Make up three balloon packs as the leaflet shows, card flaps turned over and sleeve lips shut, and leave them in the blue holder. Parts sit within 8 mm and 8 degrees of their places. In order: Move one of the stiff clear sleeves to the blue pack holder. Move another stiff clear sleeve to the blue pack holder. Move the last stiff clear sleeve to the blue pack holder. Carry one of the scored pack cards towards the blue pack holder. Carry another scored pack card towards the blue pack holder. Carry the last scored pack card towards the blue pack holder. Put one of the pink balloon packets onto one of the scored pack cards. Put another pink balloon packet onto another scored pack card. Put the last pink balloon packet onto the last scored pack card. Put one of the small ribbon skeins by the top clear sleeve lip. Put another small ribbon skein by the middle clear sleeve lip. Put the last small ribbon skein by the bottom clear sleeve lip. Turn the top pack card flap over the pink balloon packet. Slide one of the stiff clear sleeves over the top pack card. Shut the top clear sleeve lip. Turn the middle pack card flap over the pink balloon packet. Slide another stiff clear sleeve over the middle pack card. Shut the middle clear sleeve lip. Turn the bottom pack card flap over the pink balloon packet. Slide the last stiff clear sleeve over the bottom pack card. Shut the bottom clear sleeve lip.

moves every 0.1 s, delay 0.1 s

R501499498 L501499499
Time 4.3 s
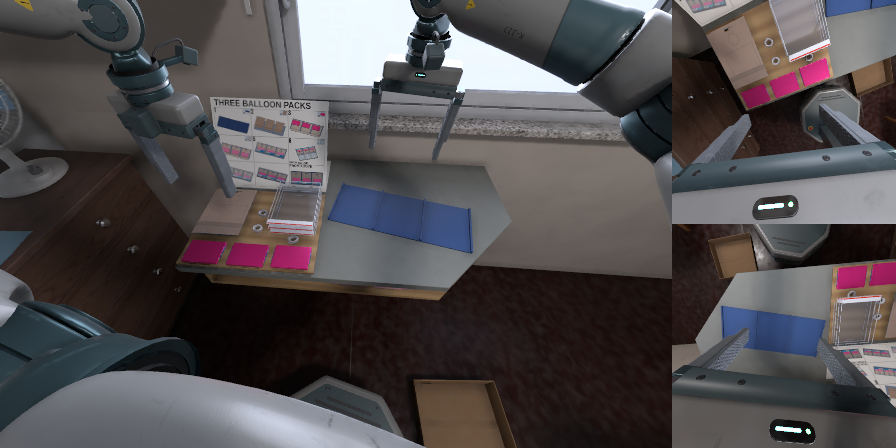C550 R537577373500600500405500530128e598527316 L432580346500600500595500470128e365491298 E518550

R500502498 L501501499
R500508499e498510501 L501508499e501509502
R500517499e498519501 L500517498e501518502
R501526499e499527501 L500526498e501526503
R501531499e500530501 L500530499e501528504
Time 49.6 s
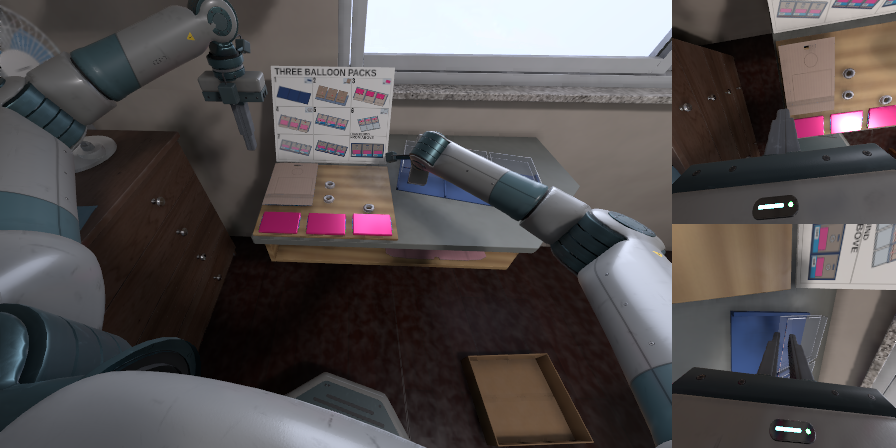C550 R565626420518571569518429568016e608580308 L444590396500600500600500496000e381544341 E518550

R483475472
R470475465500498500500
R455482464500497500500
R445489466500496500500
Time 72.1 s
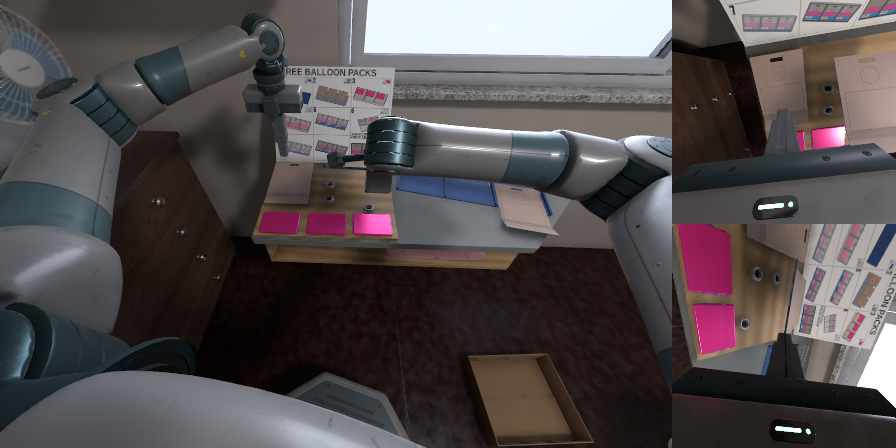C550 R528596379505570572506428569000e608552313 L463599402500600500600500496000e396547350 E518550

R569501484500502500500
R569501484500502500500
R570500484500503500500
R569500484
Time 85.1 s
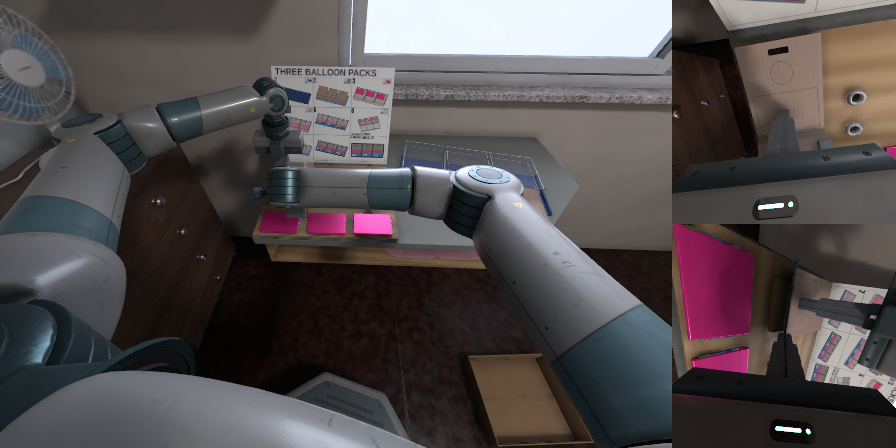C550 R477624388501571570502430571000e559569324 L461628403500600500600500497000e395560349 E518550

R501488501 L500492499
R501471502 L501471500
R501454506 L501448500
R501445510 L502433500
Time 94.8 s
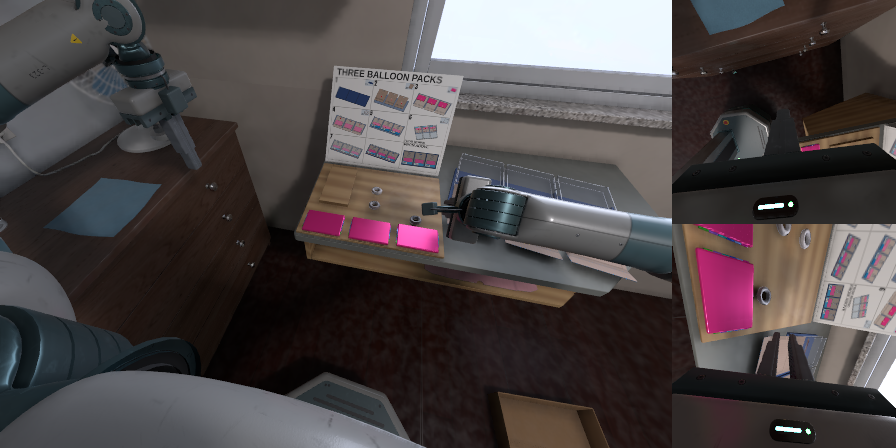C550 R573615365518570570517428567016e640568286 L419584367500600500530500595000e357543316 E518550

hold
E498499
E481493
E452483
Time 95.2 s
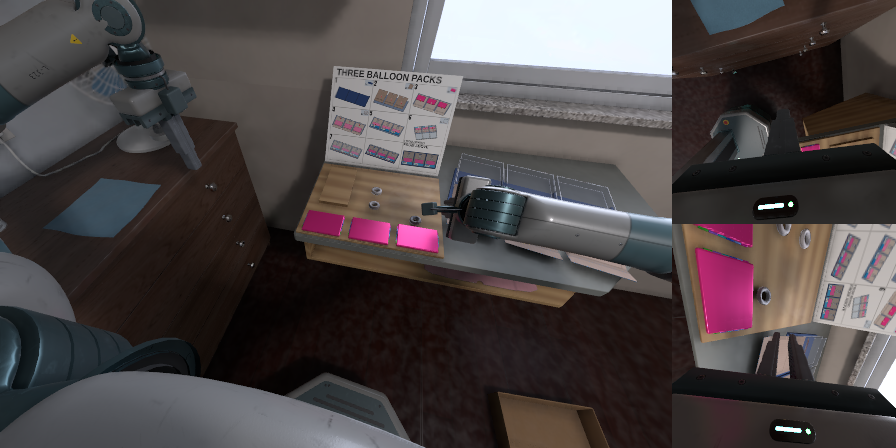C550 R573615365518570570517428567016e640568287 L419584366500600500530500596000e356543316 E517550

E422473
E406468
E412470
E440479
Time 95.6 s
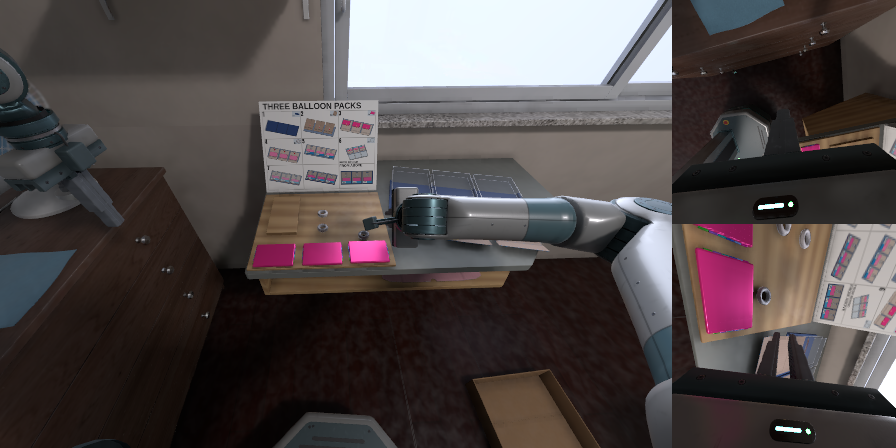C544 R529617379496570572496428569016e617570325 L382585334500600500500500600000e338545267 E500544

hold
hold
hold
hold
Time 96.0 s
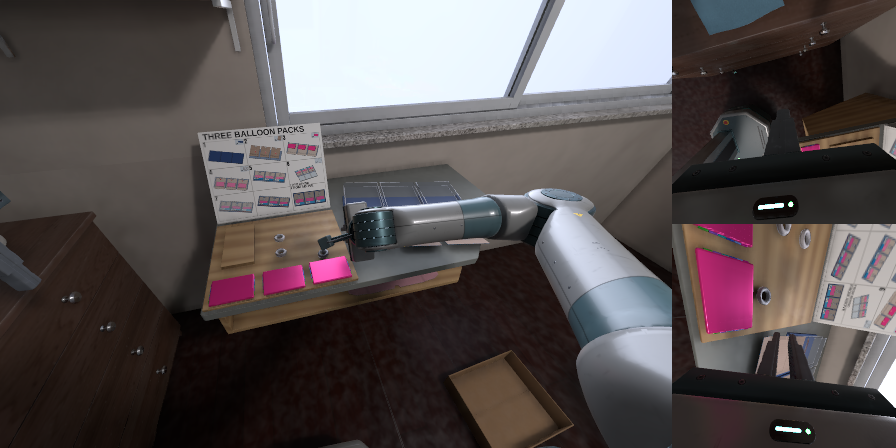C541 R506618382485570570485428568016e601571341 L368586314500600500484500599000e334546241 E491540

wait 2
R499500495496500499540
R496501491491500498540
R493502486485499497540
R491503483480499496537
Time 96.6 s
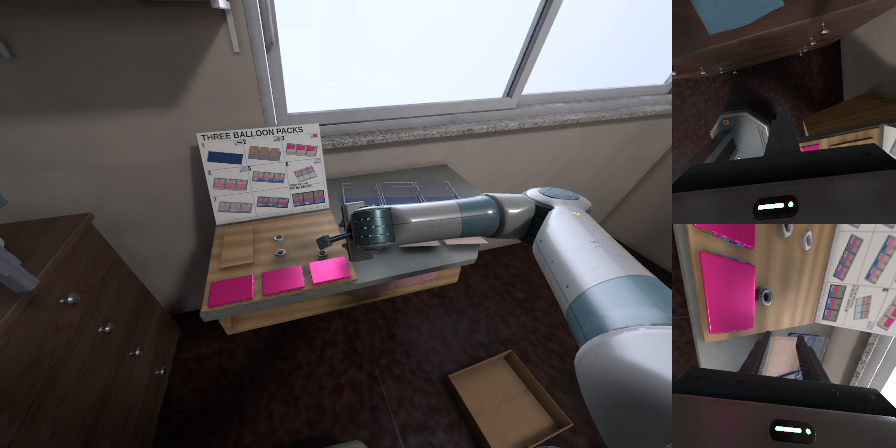C541 R505618380485572567484431571057e600570342 L368586314500600500484500599000e334546240 E491540

R490504480477499495500
R490504478476499494500
R489503477476499494500
R490502477476499494500
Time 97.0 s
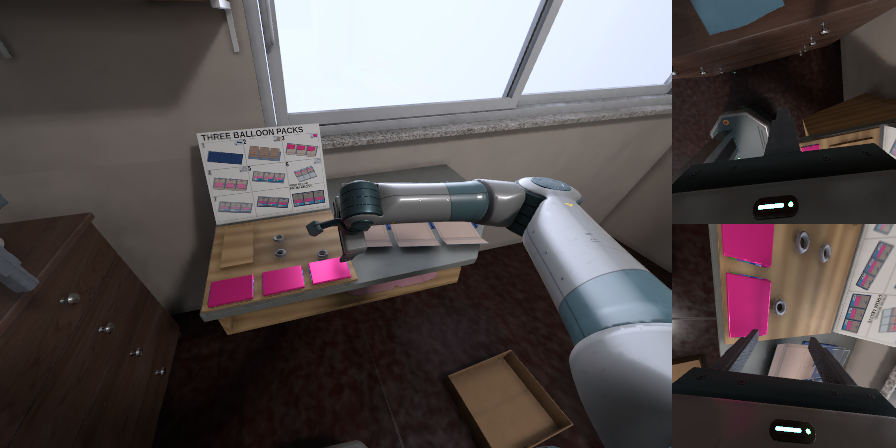C541 R502620375489587548480451585094e594566345 L368587314500600500484500599000e334546240 E491540

R489502477475499495500
R490502477476499495500
R490505477476499495500
R491509479479499495500
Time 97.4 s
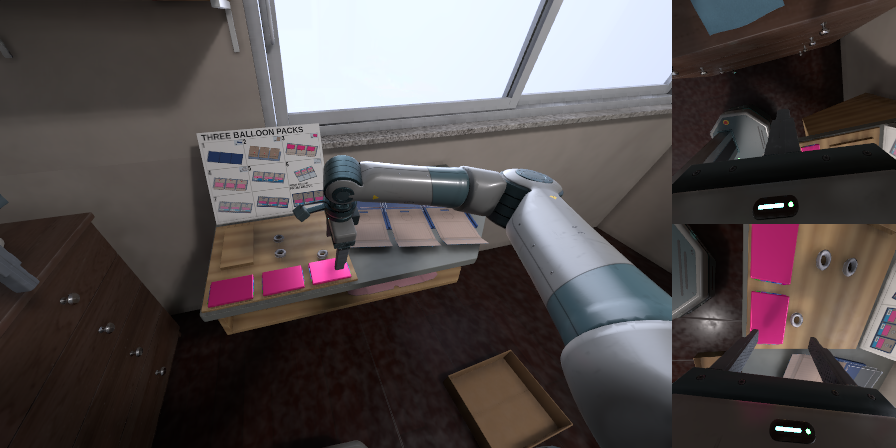C541 R498621366496598518477481595094e584564348 L368586314500600500484500599000e334546240 E491540

R494517484484499496500
R497521490
R500517495496500499500
R501509498
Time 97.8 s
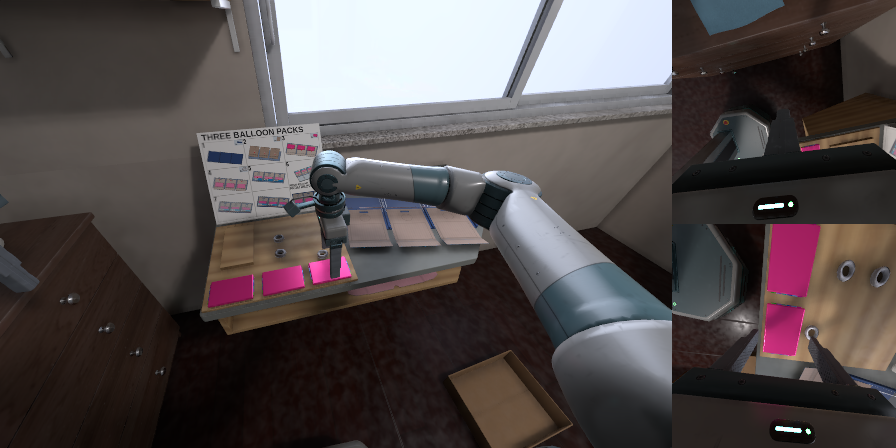C541 R496627361500600501475499597094e580567348 L368587314500600500484500599000e335546240 E491540

hold
R500500500
hold
hold
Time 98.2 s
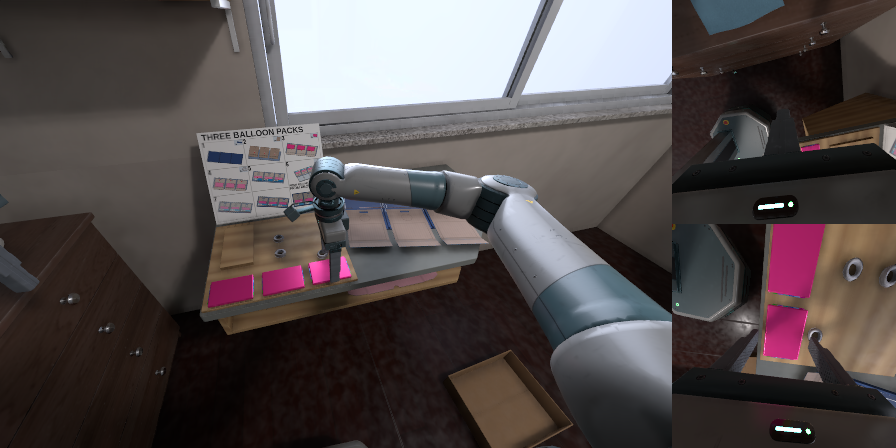C541 R496628361500600500476500597094e579568348 L368586314500600500484500599000e334546240 E491540

hold
R501505499
R500510498
R499514498500500501500
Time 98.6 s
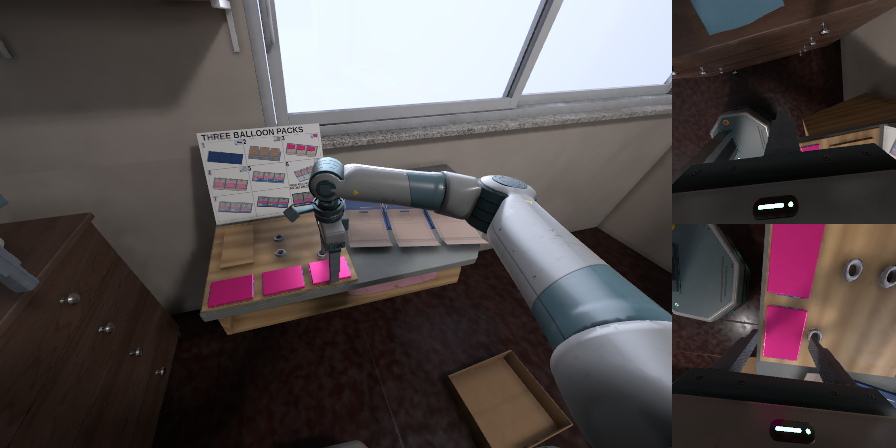C541 R496629361500600500476500597094e579568348 L368586314500600500484500599000e334546240 E491540

R499512498
R500509498
R500508498499500500477
hold
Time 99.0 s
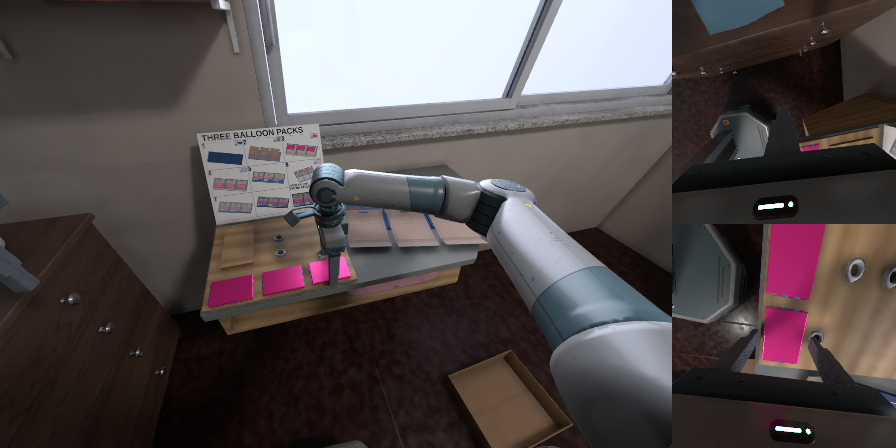C541 R495631362499600502476498597093e579570348 L368586314500600500484500599000e334546241 E491540

R501508497
hold
R500506496
R501495496
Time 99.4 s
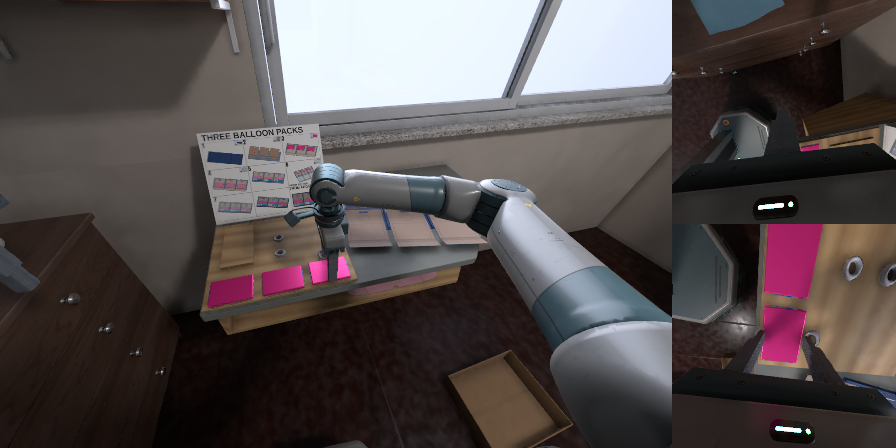C541 R495631362499600503477497597071e579570348 L368587314500600500484500599000e334546241 E491540

R504483498
R518472504
R535467512499501500500
R552475519500503500500
